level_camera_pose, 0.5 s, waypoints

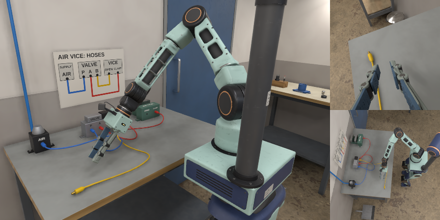R -254 445 767, -51 77 -38, -59 0 80, 29. Base. Camera 540, 0 32 95, 100 -1 0
R436611442449577462441500580029 B500500500

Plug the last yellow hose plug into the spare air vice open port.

R435620428456577454427499568029
